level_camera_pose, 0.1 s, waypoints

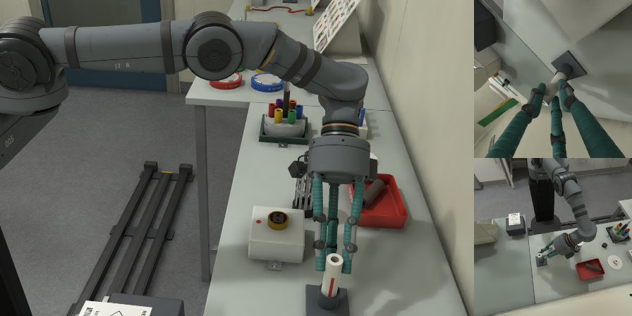R 158 529 512, -9 71 -70, 9 70 70, 29. Base. Camera 613, 1 54 84, 100 -1 0
R540632378491571430509570570029 B500500500

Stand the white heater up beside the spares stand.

R540632378491571430509570571046
